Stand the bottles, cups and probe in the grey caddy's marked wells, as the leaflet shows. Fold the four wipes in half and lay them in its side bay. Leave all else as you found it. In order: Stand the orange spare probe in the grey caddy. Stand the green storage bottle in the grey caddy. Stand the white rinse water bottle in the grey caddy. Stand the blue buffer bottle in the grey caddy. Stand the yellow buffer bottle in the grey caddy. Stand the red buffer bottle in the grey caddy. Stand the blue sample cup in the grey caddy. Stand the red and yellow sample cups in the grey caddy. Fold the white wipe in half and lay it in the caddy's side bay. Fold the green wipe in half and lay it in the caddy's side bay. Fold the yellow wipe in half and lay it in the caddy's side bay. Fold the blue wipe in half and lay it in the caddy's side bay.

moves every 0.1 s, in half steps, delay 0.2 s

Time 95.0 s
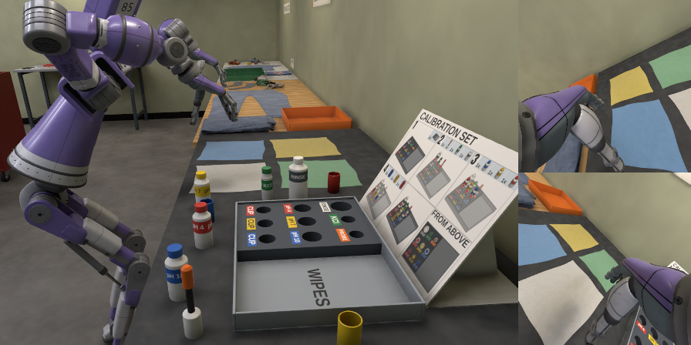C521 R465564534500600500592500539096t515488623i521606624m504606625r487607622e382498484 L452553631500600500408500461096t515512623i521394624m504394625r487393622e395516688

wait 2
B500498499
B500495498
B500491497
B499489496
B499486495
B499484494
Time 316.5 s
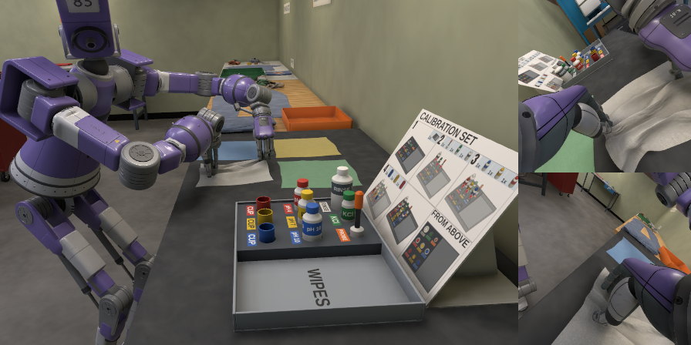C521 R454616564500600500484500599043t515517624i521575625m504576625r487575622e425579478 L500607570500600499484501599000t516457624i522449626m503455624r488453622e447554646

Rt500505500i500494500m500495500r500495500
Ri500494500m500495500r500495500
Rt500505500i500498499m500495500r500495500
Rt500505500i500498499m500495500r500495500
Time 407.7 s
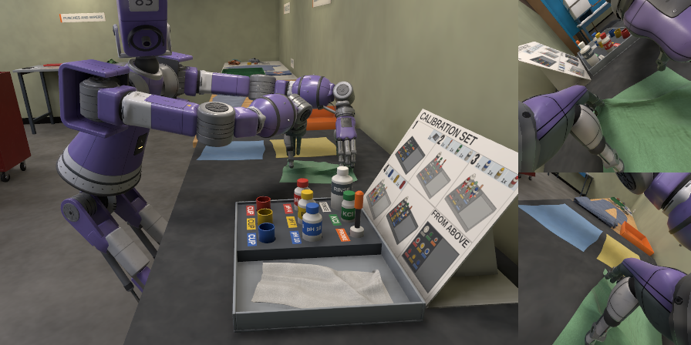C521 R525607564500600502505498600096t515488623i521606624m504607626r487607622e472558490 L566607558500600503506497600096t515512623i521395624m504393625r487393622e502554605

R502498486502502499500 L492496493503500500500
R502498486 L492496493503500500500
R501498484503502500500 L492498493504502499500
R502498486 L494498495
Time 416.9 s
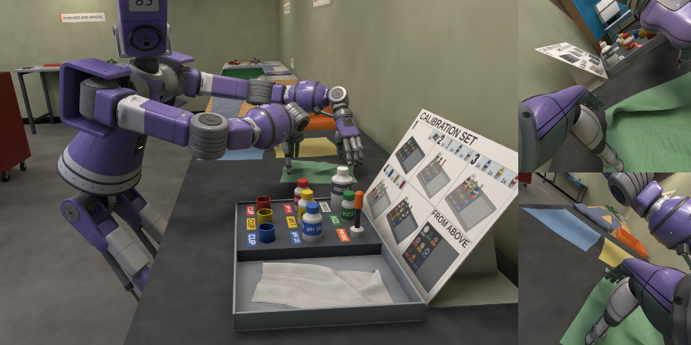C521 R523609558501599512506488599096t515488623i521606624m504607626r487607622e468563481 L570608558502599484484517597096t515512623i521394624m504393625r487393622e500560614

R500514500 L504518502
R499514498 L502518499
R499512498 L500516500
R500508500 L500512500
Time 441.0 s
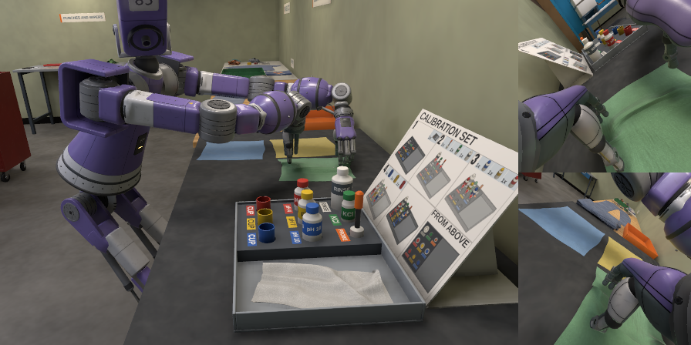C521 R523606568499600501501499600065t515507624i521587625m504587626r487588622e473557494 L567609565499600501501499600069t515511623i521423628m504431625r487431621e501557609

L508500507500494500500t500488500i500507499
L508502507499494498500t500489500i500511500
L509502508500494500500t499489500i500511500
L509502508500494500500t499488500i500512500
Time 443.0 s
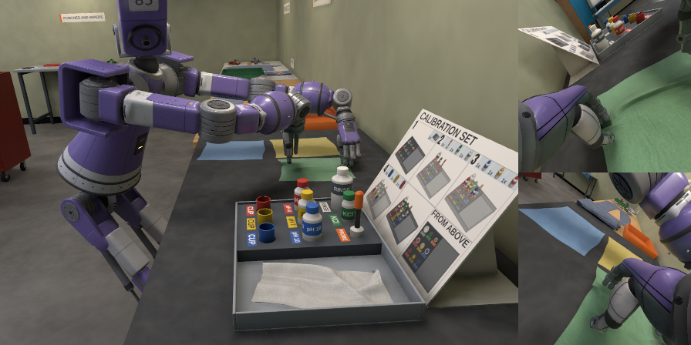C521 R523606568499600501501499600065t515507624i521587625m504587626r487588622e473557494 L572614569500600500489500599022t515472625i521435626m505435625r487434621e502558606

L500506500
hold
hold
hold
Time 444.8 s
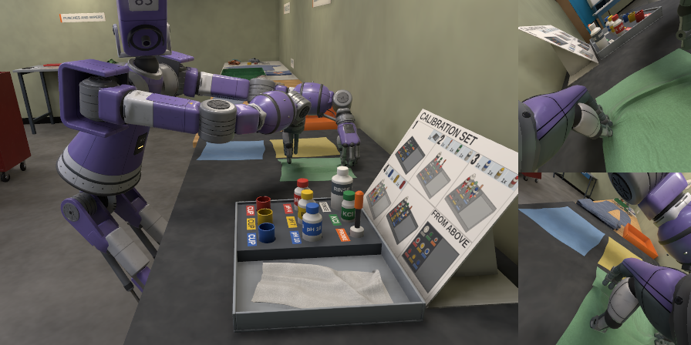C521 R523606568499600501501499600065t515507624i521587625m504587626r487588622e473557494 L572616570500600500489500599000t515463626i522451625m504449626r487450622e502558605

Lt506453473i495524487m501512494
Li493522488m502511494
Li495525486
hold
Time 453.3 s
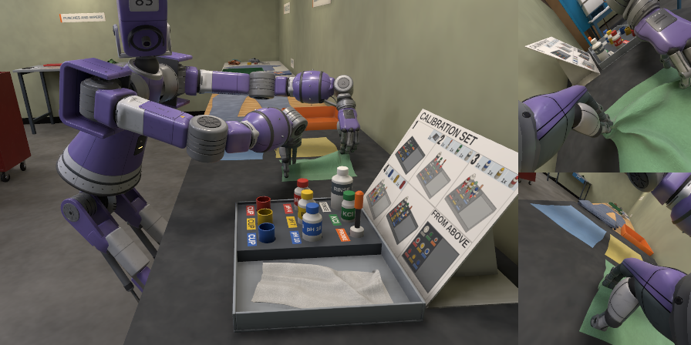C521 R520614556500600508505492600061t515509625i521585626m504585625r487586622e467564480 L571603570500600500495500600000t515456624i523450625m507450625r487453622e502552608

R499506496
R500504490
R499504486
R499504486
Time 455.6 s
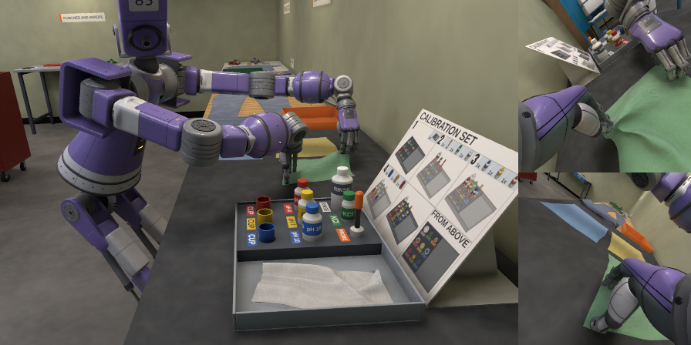C521 R520615547500600508505492600064t515506624i521585626m504585625r487586622e465565474 L571603570500600500495500600000t515456624i523450625m507450625r487453622e502552608

R499472508t500504500
R501478519
R501490529496500501500t500503500
R502498533493500500500t500501500
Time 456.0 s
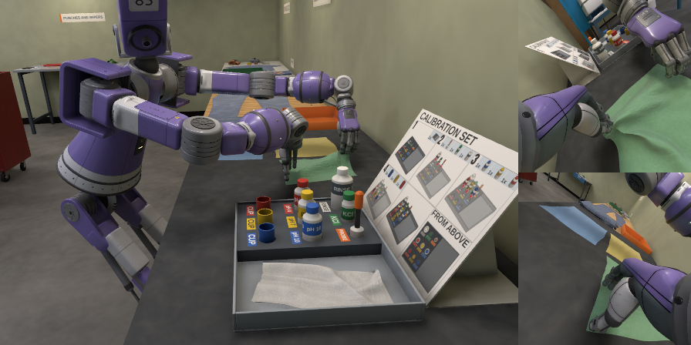C521 R520611547500600508505492600065t515505625i521585626m504585625r487586622e465563473 L571603570500600500495500600000t515456624i523450625m507450625r487453622e502552608

R502502536493500500500e514488529
R502502536494500499500e514488529
R502502533494500499500e513490528
R503502528e511494524
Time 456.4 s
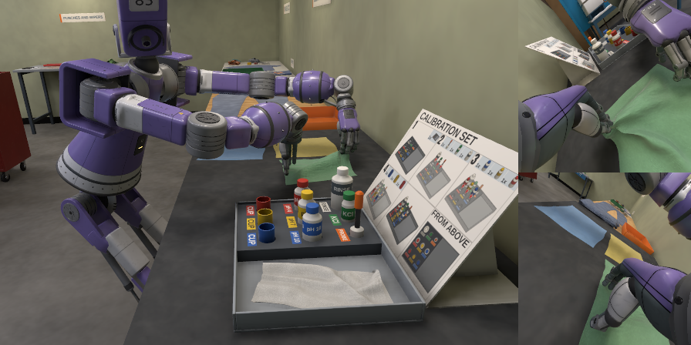C521 R520610554500600504505496600063t515508625i521585626m504585625r487586622e468561478 L571603570500600500495500600000t515456624i523450625m507450625r487453622e502552608

R501502522497500500500
R501500512
hold
hold
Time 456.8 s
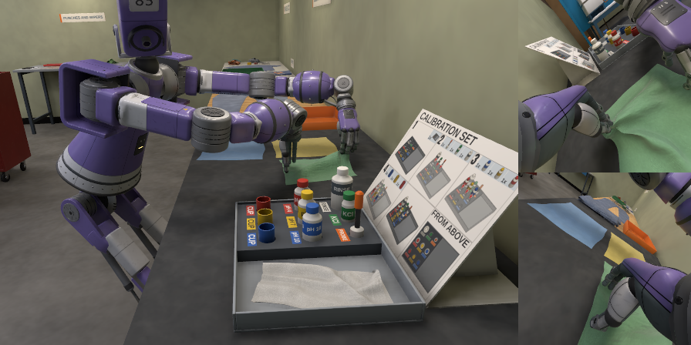C521 R521611559500600501505499600063t515508625i521585626m504585625r487586622e470559483 L571603570500600500495500600000t515456624i523450625m507450625r487453622e502552608

R498500501
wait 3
Rt502513500i500508500m500514500r500513500
Rt503526500
Ri500508500r500512499
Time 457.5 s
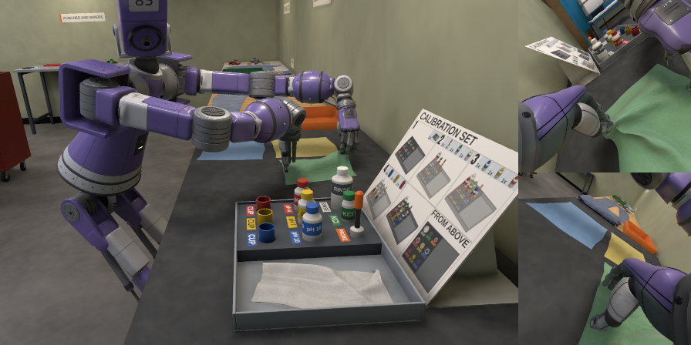C521 R520611560500600501505499600063t515508625i521586626m504586625r487586622e470559484 L571603570500600500495500600000t515456624i523450625m507450625r487453622e502552608

Ri500506500
Ri500505500
Ri500504500m500501500
hold
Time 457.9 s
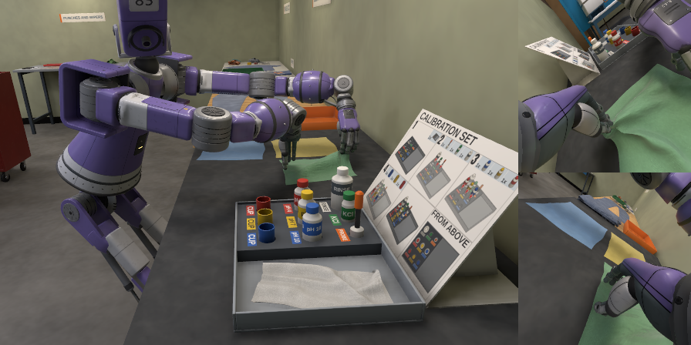C521 R520611560500600501505499600050t518533625i521597626m504599625r487600621e470559484 L571603570500600500495500600000t515456624i523450625m507450625r487453622e502552608

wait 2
R501506502
R501510502498500501500
R501514502
R501514502
R501516502
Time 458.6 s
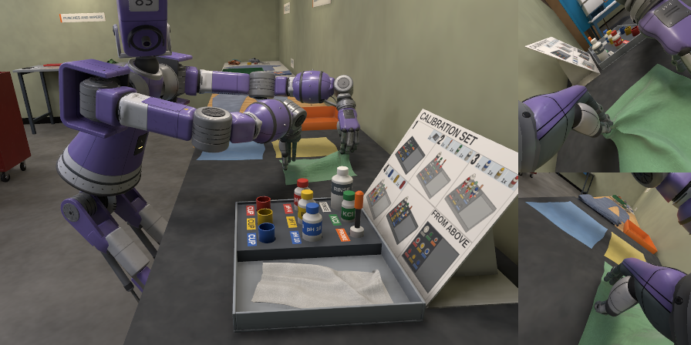C521 R520611560500600501505499600051t518534625i521600626m504600625r487601621e470560484 L571603570500600500495500600000t515456624i523450625m507450625r487453622e502552608

R500514503
R498512501
R500508500
R502506499
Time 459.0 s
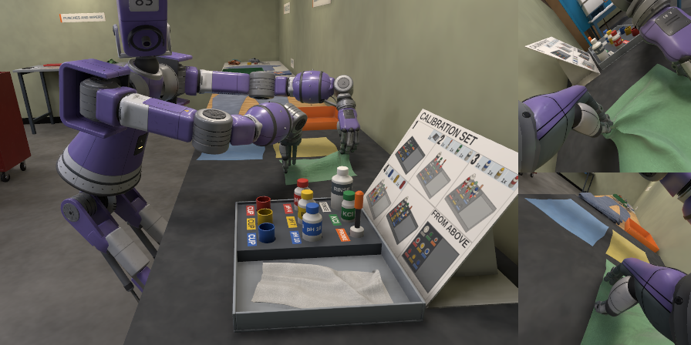C521 R521615561500600500505500600051t518534625i521599626m504600625r487601621e470561485 L571603570500600500495500600000t515456624i523450625m507450625r487453622e502552608

R500506500
R500506500
hold
hold
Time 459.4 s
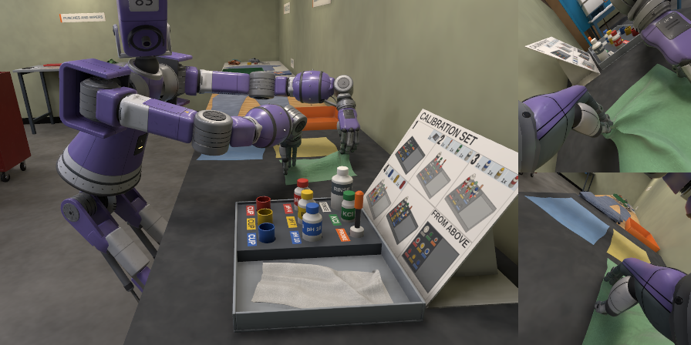C521 R521616561500600500505500600051t518534625i521599626m504600625r487601621e470562486 L571603570500600500495500600000t515456624i523450625m507449625r487453622e502552608

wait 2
Ri500495501m500484500r500486501
Ri500486502m500483500r500482501
Rm500484500r500482501
Ri500490501m500487500r500487499
Ri500492500m500491500
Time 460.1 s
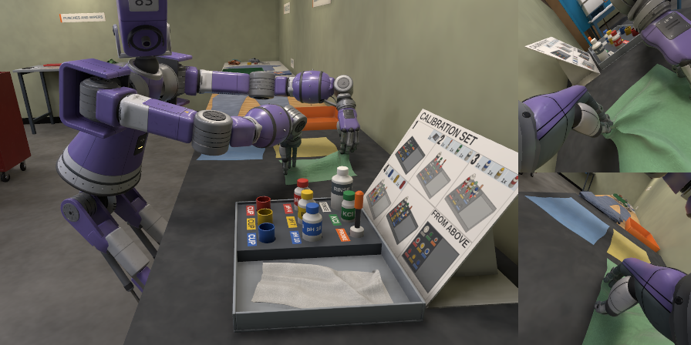C521 R521616561500600500505500600046t518534625i521597626m504592626r487593622e470562486 L571603570500600500495500600000t515456624i523450625m507449625r487453622e502552608

hold
Ri500493500
Ri500493500
Ri500493499
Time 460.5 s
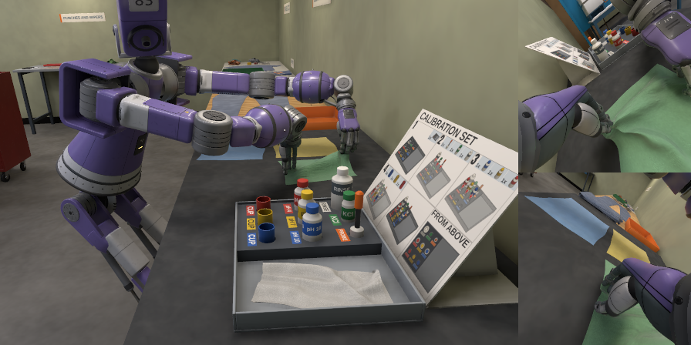C521 R521616561500600500505500600033t518533625i521586627m504575625r487576621e470562486 L571603570500600500495500600000t515456624i523450625m507449625r487453622e502552608

hold
Ri500493499
Ri500494499
hold
hold
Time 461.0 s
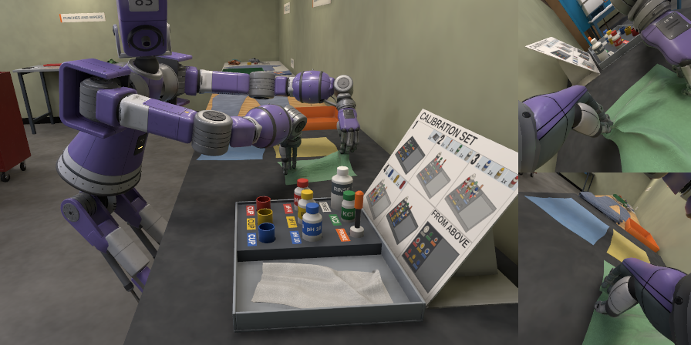C521 R521616561500600500505500600029t518533625i521580626m504575625r487576621e470562486 L571603570500600500495500600000t515456624i523450625m507449625r487453622e502552608

R500502500
R500500500
R500496500
R500494500
hold
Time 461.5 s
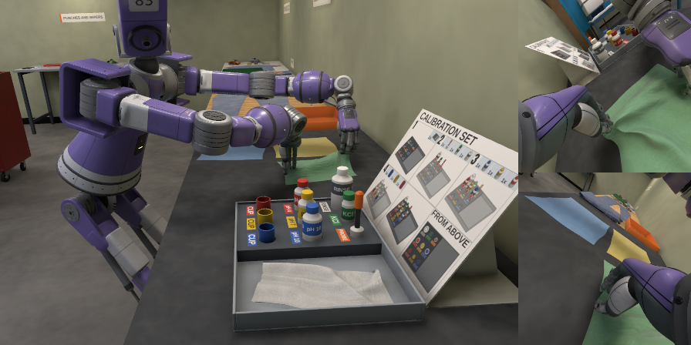C521 R521616561500600500505500600027t518534625i521575626m504575625r487576621e470562486 L571603570500600500495500600000t515456624i523450625m507449625r487453622e502552608

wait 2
R501500502t497493500i500494500m500495500r500496500
R501498504
Ri500494500m500495500r500496500
R501498504m500496500r500494500
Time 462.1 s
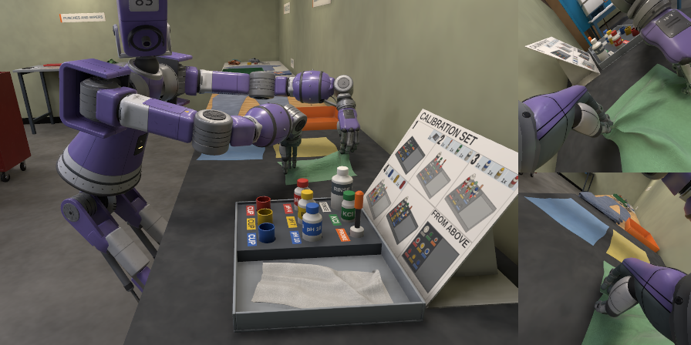C521 R521615561500600500505500600027t518532625i521574626m504574626r487576621e470562486 L571603570500600500495500600000t515456624i523450625m507449625r487453622e502552608

R502500506i500498500
R500500507
R500500507
R502498506
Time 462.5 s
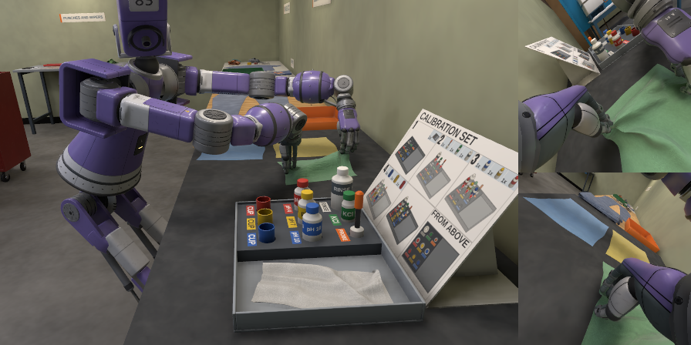C521 R521615562500600500505500600026t515527625i521568626m504568626r487569621e470561487 L571603570500600500495500600000t515456624i523450625m507449625r487453622e502552608

R502498506
R502498506
R501500504
R500500503
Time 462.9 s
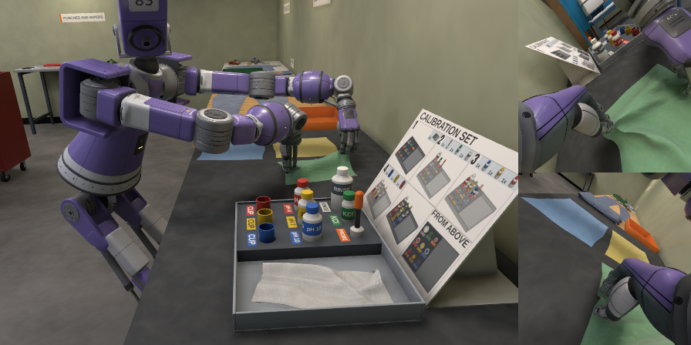C521 R521614563500600500505500600026t515527625i521567626m504568625r487567621e471561488 L571603570500600500495500600000t515456624i523450625m507449625r487453622e502552608

R500500503
hold
hold
hold
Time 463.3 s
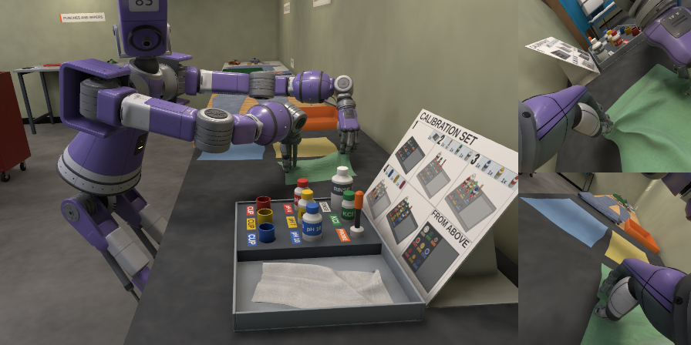C521 R521614564500600500505500600026t515527625i521567626m504568625r487567621e471561488 L571603570500600500495500600000t515456624i523450625m507449625r487453622e502552608

hold
R500502500
R500504500
R500504500
R501504502
R501506502
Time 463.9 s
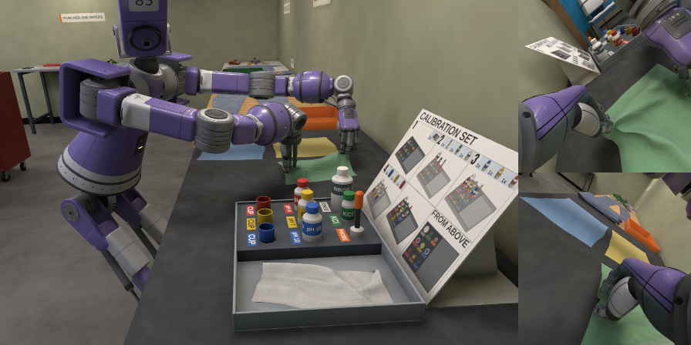C521 R521615564500600500505500600026t515527625i521567626m504568625r487567621e471562489 L571603570500600500495500600000t515456624i523450625m507449625r487453622e502552608

hold
R500504500
hold
hold
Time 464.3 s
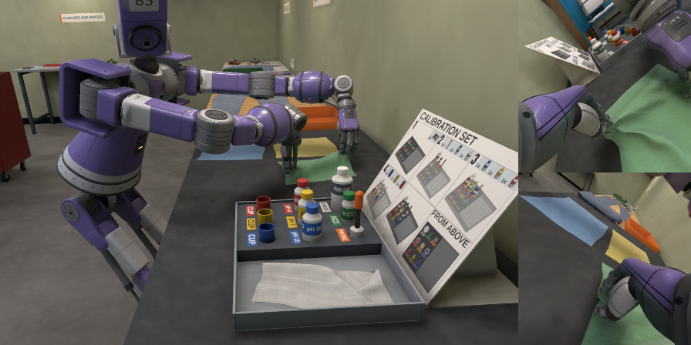C521 R521616564500600500505500600026t515527625i521567626m504568625r487567621e471562489 L571603570500600500495500600000t515456624i523450625m507449625r487453622e502552608

Rt499504500i500496500m500497500r500498500
Rt500506500i500494500m500495500r500496500
Ri500494500m500495500
Rt500507500i500494500m500495500r500496500
Rt500507499i500494500m500495500r500496500
Rt500508499i500494500m500494500r500496500
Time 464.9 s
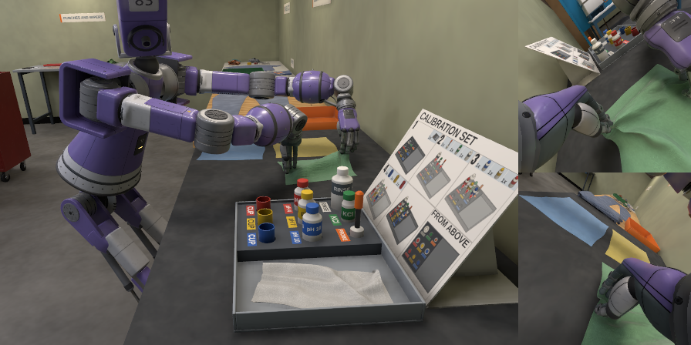C521 R521616564500600500505500600018t515529625i521562626m504563626r487564621e471562489 L571603569500600500495500600000t515456624i523450625m507449625r487453622e502552608

Rt500508499i500493500m500494500r500496500
Rt500506499i500493499m500494499r500496500
Rt500505500i500492499m500494500r500496500
Rt500505500i500492498m500495500r500496500
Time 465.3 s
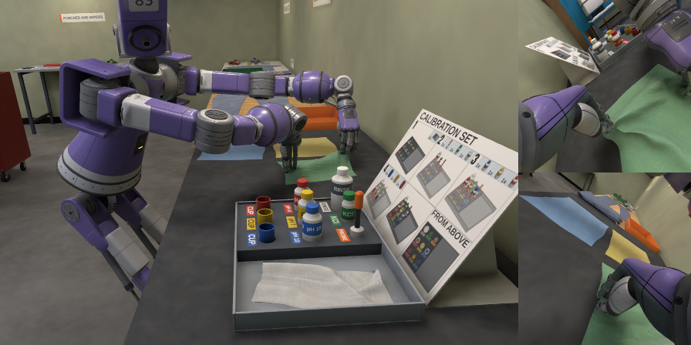C521 R521616564500600500505500600007t515535625i521557626m504558626r487560621e471562489 L571603570500600500495500600000t515456624i523450625m507449625r487453622e502552608

Rt500506500m500495500r500496500
Rt500503499i499496499r500495500
Rt501521492i498487495m500494496r500492500
Rt504537482i497478490m501489493
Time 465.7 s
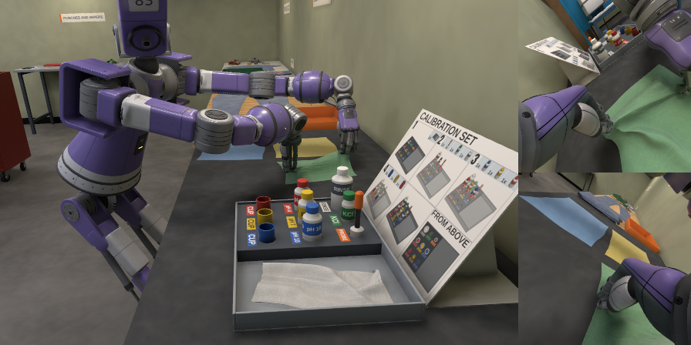C521 R521616564500600500505500600000t515537626i522552626m504552626r487555621e471562489 L571603570500600500495500600000t515456624i523450625m507449625r487453622e502552608

Rt506547472i497472485m501486491
Rm501485492
Rt506546473
hold
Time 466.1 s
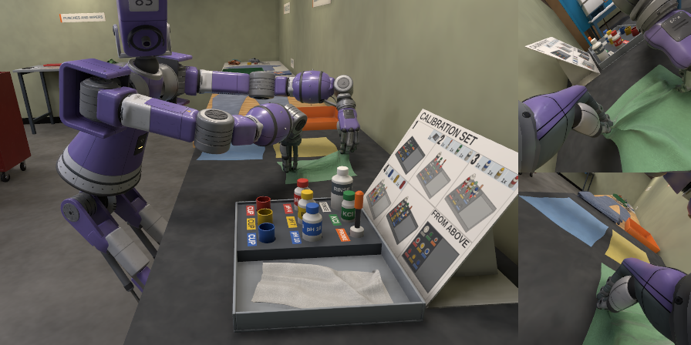C521 R521616564500600500505500600000t515538626i521551626m505552626r487547622e471562489 L571603570500600500495500600000t515456624i523450625m507449625r487453622e502552608

hold
R502500499t507546473
R502496499
R502494499
R500492500
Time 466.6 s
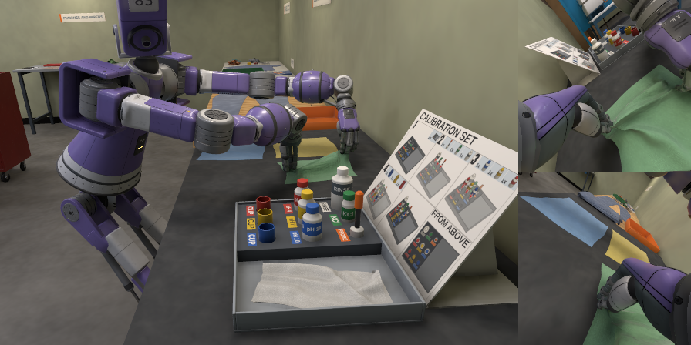C521 R521615564500600500505500600000t514538625i521551626m501552626r487547621e471562489 L571603570500600500495500600000t515456624i523450625m507449625r487453622e502552608

R498490501
R500490500
R500490500
R500490500
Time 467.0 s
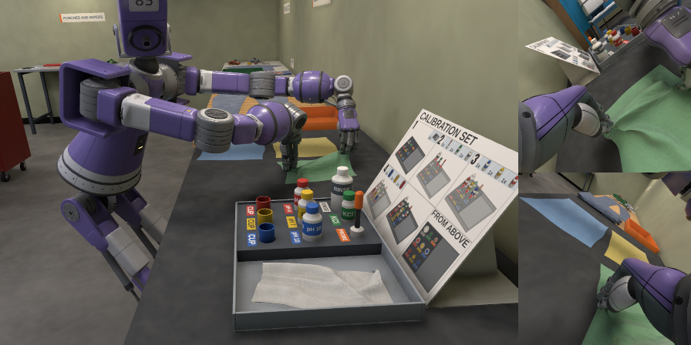C521 R521614564500600500505500600000t514538625i521551626m501552626r487547621e471561489 L571603570500600500495500600000t515456624i523450625m507449625r487453622e502552608

R498488501500498500500
R500486503
R500484503500496500500e504484502
R500482503
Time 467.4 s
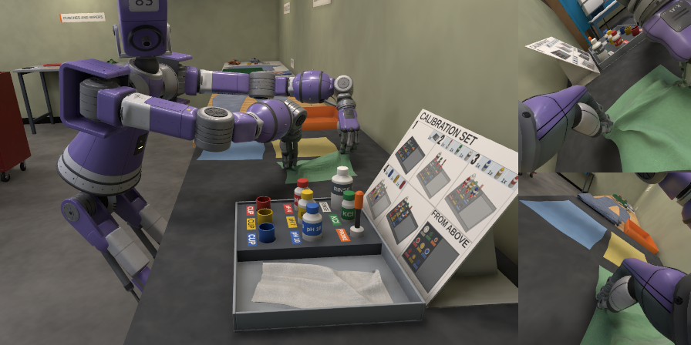C521 R521612564500600500504500600000t514538625i521551626m501552626r487547621e471560489 L571603570500600500495500600000t515456624i523450625m507449625r487453622e502552608

R498482501500496500500
R498480501
R500480503500496500500
R500482503
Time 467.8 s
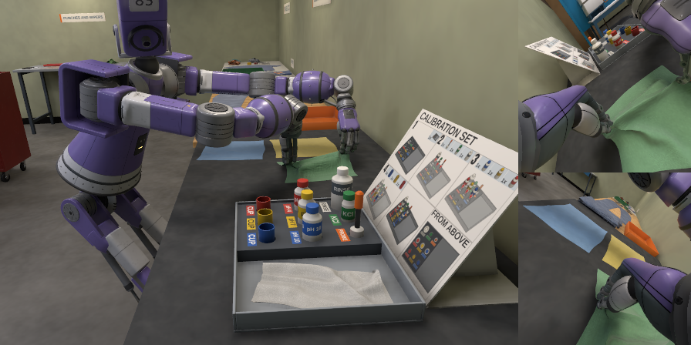C521 R521608565500600500502500600000t514538625i521551626m501552626r487547621e472558489 L571603570500600500495500600000t515456624i523450625m507449625r487453622e502552608

R500484503500498500500
R498488501500498500500
R498492501
R498496501
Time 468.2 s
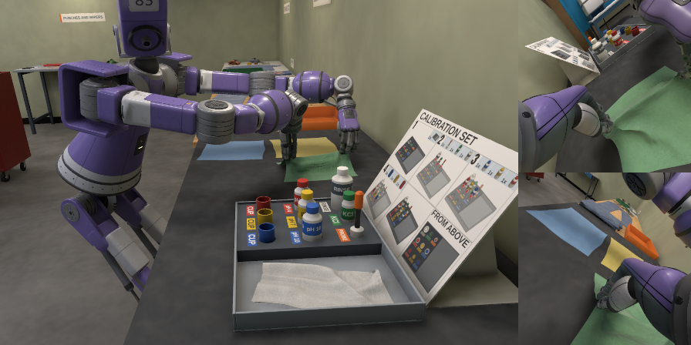C521 R521605565500600500500500600000t514538625i521551626m501552626r487547621e472556489 L571603570500600500495500600000t515456624i523450625m507449625r487453622e502552608

hold
hold
hold
R500492500 L500492500
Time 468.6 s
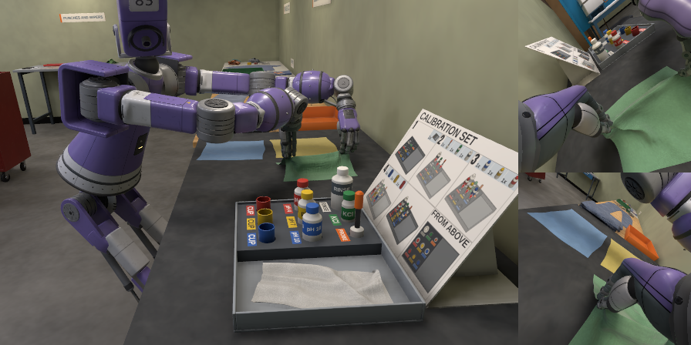C521 R521603565500600500499500600000t514538625i521551626m501552626r487547621e472555489 L571603570500600500495500600000t515456624i523450625m507449625r487453622e502552608

R500484500 L499486498
R500476500 L499478498
R500476500 L499476498
R498472501 L499470498
R498472501 L499472498
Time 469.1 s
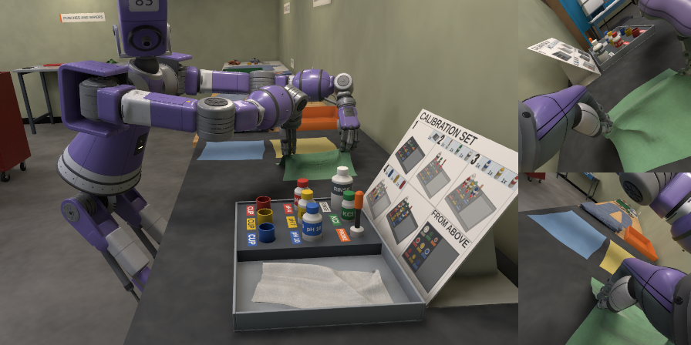C521 R520601565500600500499500600000t514538625i521551626m501552626r487547621e472554489 L571601569500600500495500600000t515456624i523450626m507449625r487453622e502551609

R498472501 L500472500
R498472501 L499472498
R498472501 L499472498
R497470500 L499468498500502500500
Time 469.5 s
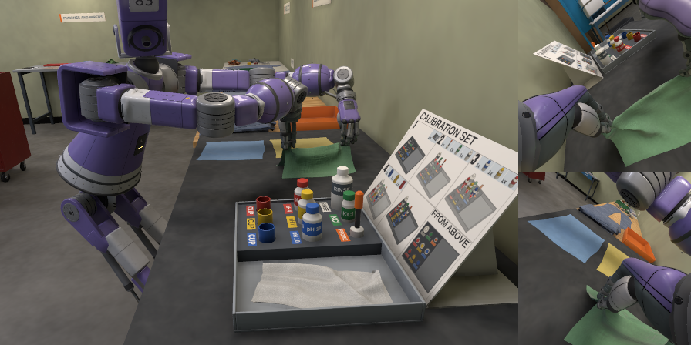C521 R520595566500600500499500600000t514538625i521551626m501552626r487547621e473551489 L571595569500600500496500600000t515456624i523450626m507449625r487453622e502549610

R497468500e502476499 L497468500
R497464500 L496464498
R497464500 L496464498
R496464498 L496464498
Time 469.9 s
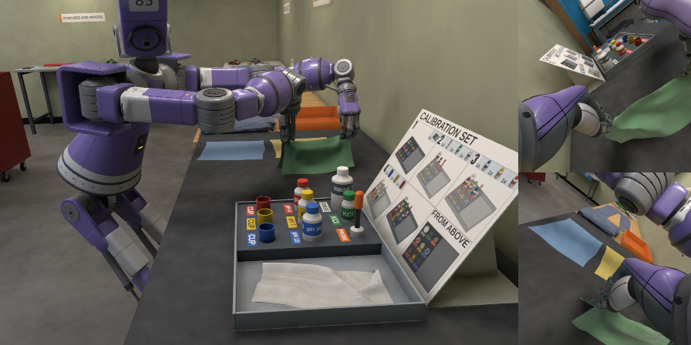C521 R520589566500600500499500600000t514538625i521551626m501552626r487547621e473548489 L571588569500600500496500600000t515456624i523450626m507449625r487453622e503546610

R495464496 L495464496
R494464495 L492464493
R491464492 L492466489
R489464488 L489468486
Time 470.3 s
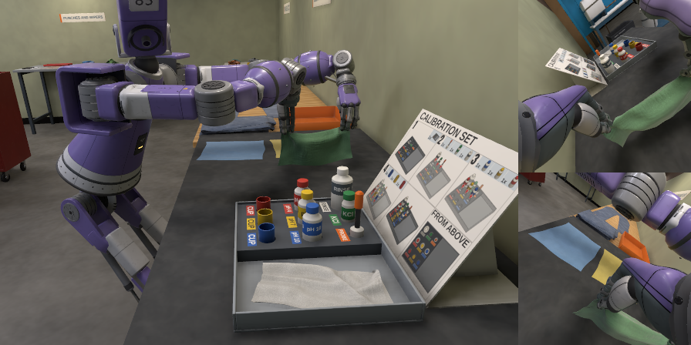C521 R519582565500600500499500600000t514538625i521551626m501552626r487547621e473544488 L570582568500600500496500600000t515456624i523450626m507449625r487453622e503543610

R485466483500498500500 L486466481
R482466479 L481464477e495482516
R480466473e490476470 L477464472e495482516
R477466472498498501500 L477466472e497488510
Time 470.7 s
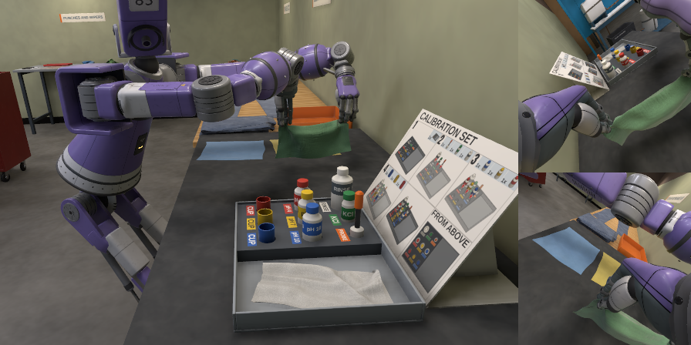C521 R517574563500600500499500600000t514538625i521551626m501552626r487547621e472540485 L567574565500600500496500600000t515456624i523450626m507449625r487453622e502540612

R477466469 L477468469
R477466469500498500500 L477466469
R477466469 L476466468
R477466469 L477466469
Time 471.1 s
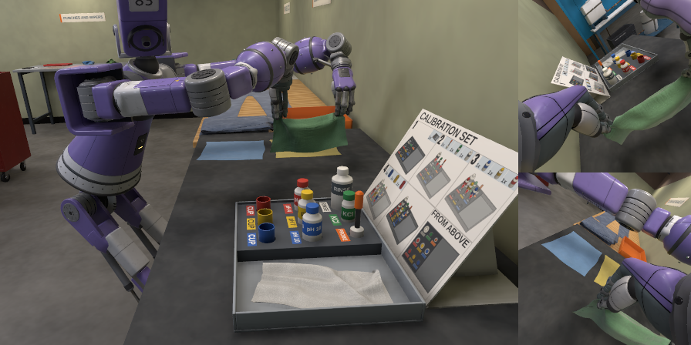C521 R512567557500600499498501600000t514538625i521551626m501552626r487547621e470536479 L563567560500600500496500600000t515456624i523450626m507449625r487453622e502537614

R477466469 L477468469
R477466469500498500500 L477466469
R477468469 L476468471
R477466469 L476466471
